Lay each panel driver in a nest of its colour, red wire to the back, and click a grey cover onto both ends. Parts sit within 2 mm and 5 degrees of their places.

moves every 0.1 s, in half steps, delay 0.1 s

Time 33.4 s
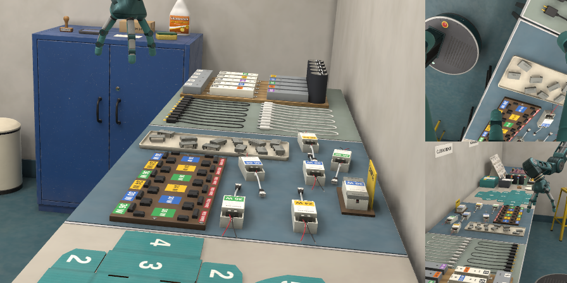C517 R450566661500600500597500474148t500416653i573542653m427542653e427514605

hold
B500500503
B500500511
B500500524
R498500501 B500500537
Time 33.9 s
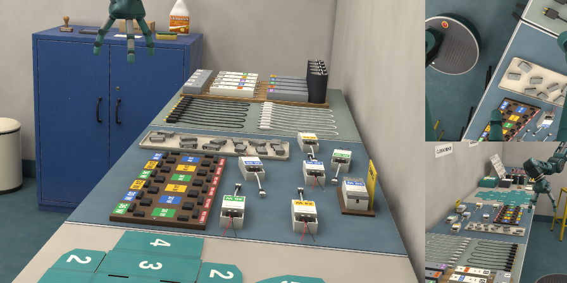C517 R449566662500600500597500476148t500416653i573542653m427542653e427514605

B500500548
R497500502 B500500557
B500500565
B500500572
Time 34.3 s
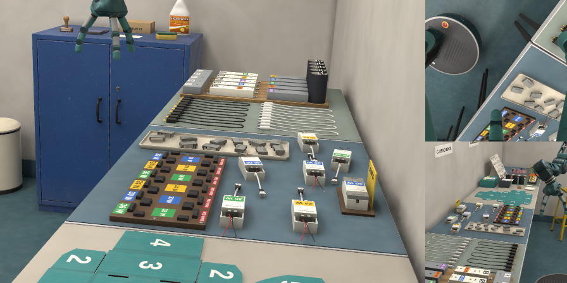C517 R431566674500600500600500492148t500416653i573542653m427542653e418514614

B500500578
B500500582
B500500584
B500500583
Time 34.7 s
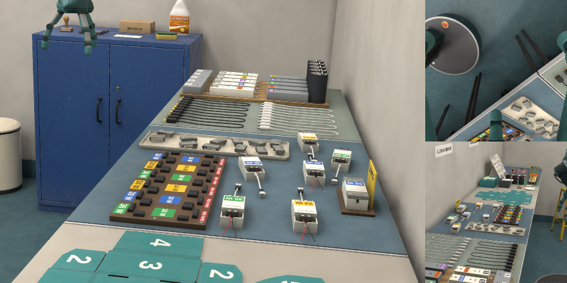C517 R407566684500600500599500512148t500416653i573542653m427542653e409514622

B500500581
R499500498 B500500578
B500500572
B500500565
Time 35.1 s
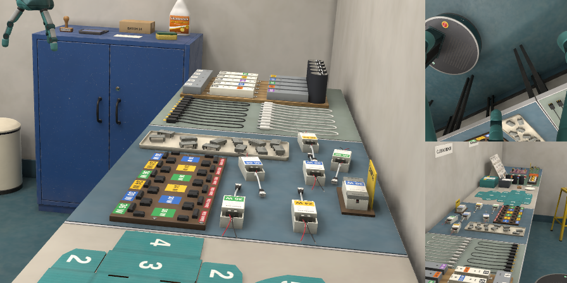C517 R379566689500600500594500534148t500416653i573542653m427542653e394514629

B500500556
R503500500 B500500546
B500500535
B500500523
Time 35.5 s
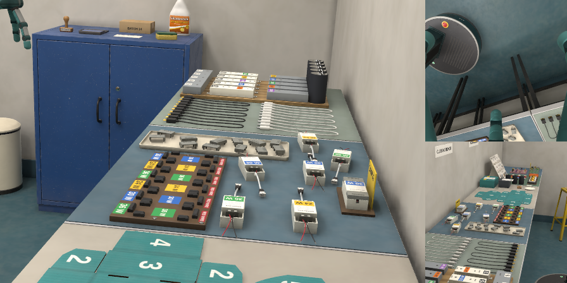C517 R359566689500600500588500548148t500416653i573542653m427542653e383514632

B500500511
R503498500 B505500502
B516500499
B531500499
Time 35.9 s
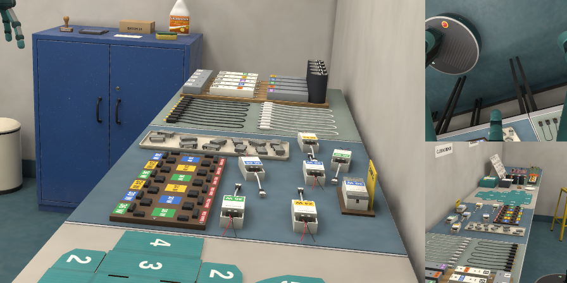C517 R356566689500600500586500551148t500416653i573542653m427542653e380514632

R508502504 B544500500
B554500500
B562500500
B566500500
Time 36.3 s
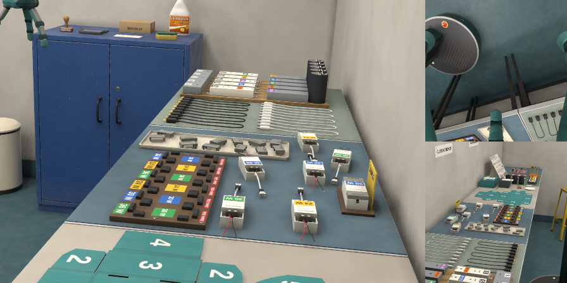C517 R376566700500600500586500551148t500416653i573542653m427542653e400514644

B566500500
B563500500
B557500500
B548500500
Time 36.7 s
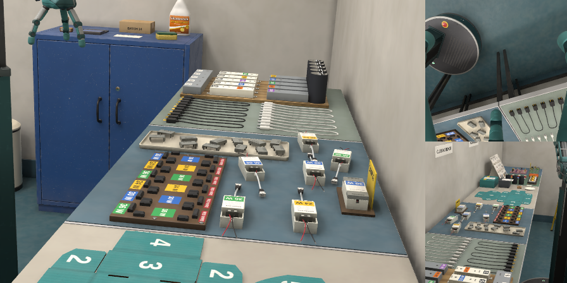C517 R396566712500600500586500551148t500416653i573542653m427542653e417514654

B535500500
B522500500
hold
hold
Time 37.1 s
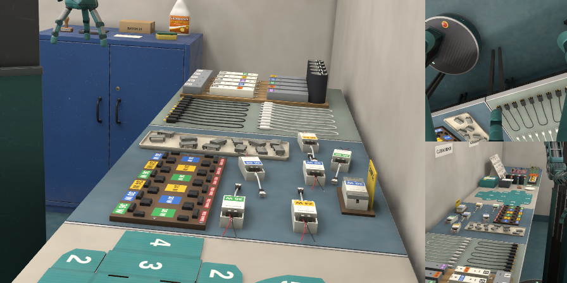C517 R408566719499600500586501551148t500416653i573542653m427542653e431514662

hold
hold
hold
hold
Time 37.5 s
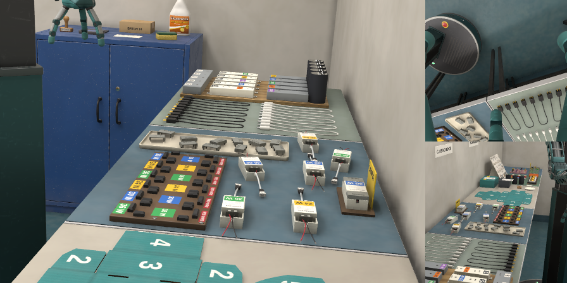C517 R406566718500600500586500551148t500416653i573542653m427542653e431514662

hold
hold
hold
R507500492501508507500t500504500i497498500m503498500
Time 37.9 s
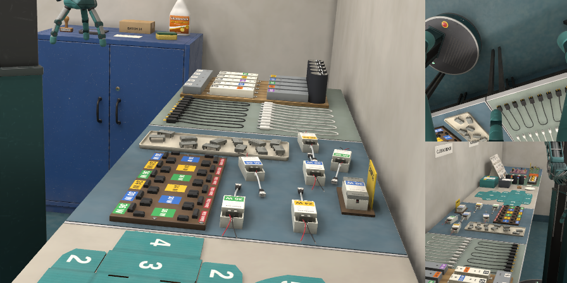C517 R407566719500600500586500551148t500416653i573542653m427542653e431514662

R521502484498516517500t500509500i492495500m508495500
R539506469495522526500t500512500i490494500m510494500
R555510457494526535500t500510500i491495500m509495500
R570514443498530542500t500507500i491495500m509495500
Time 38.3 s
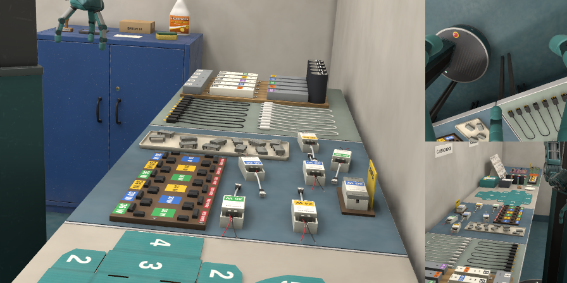C517 R413567713483599499591516538128t500428653i563536653m438536653e439521655

R580514433503532543500t500505500i491495500m509495500
R588516427512532541500t500505500i491495500m509495500
R592516429518532536500t500506500i491495500m509495500
R593518430523534530500t500507500i490494500m509495500
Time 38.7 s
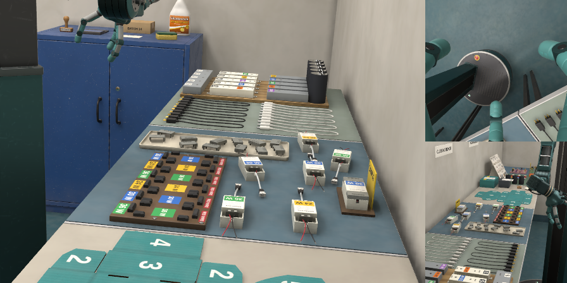C517 R427570701459591510590538521110t500434653i554531653m446531653e448530639

R592518433528536524500t500508500i490494500m510494500
R591518434531538517500t500508500i490494500m510494500
R588518437531540511500t500508500i490494500m510494500
R585520437531542507500t500508500i491495500m509495500
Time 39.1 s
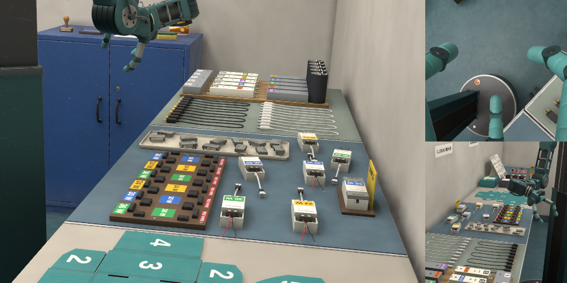C517 R446572688451578540586550508086t500443653i542524653m458524653e449537617

R583520438531544501500t500508500i495497500m505497500
R582520436529546495500t500510500i496498500m504498500
R579520436530546489500i499499500m501499500
R575522437529548485500t500510498i485491496m515491496
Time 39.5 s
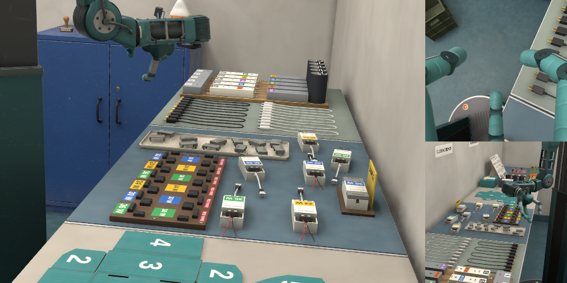C517 R463576676468565569586551492069t500454653i535520653m464521653e441539603

R571522435528548481500t500502500i499500500m501499500
R570522433526548475500t500505499i496498499m505497499
R569522429524546469500t500501500i507504501m494504501
R566522428519546462500t500501500
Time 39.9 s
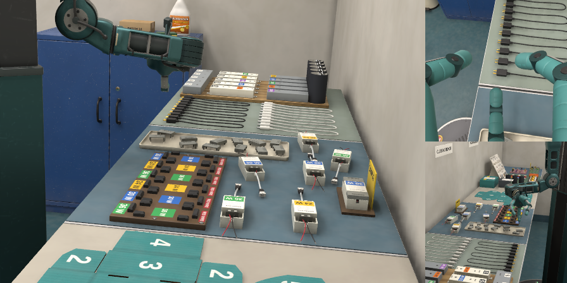C517 R480579661508549587586540470056t500461652i530518652m470517652e428538601

R562520427517544456500
R559520423512540450500
R556520419505536445500
R555518414496530440500
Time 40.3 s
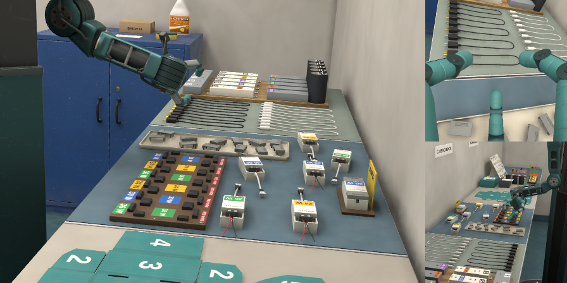C517 R492582647542533585585520450062t500460652i534520652m466519652e425538605

R552516411489522437500
R550516408482512438500
R548516405475502438500
R547516400469490443500
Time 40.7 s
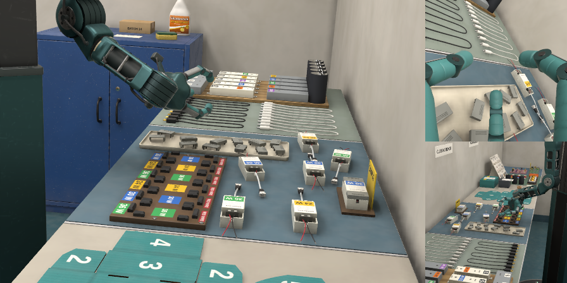C517 R504585626564513575576474440062t500460652i534520652m466520652e434539605

R548514399463478453500
R550514398459468464500
R551514402455460474500
R553516408449454489500
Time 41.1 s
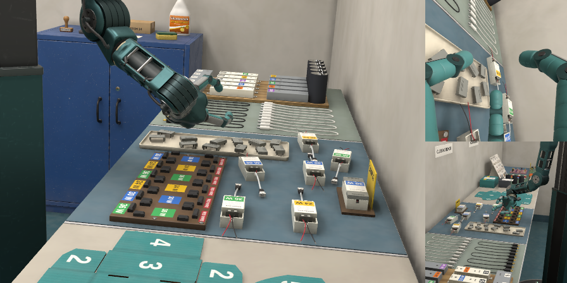C517 R512587608555515582573443462062t500460652i534520652m466520652e447538595

R553518415444452503500
R554520425438456515500
R553522438433460522500
R552526449426468522500
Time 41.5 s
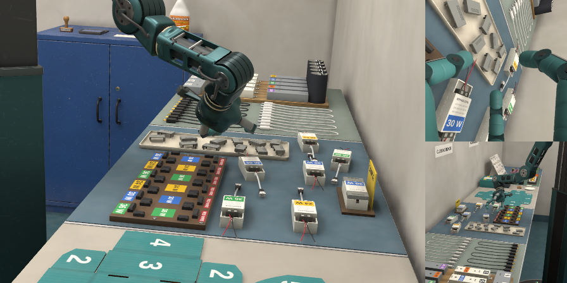C517 R522592591526550583579440511062t500460652i534520652m466520652e467532581

R548528460426474519500
R539530472431480513500
R531532481441486508500
R519530488454492503500
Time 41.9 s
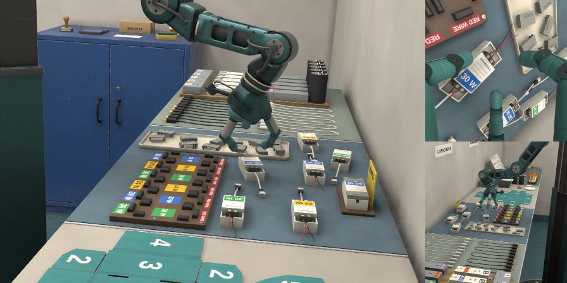C517 R530599583505585552580465549062t500460652i534520652m466520652e481525584

R511526494466496501500
R503516498480498500500
hold
hold
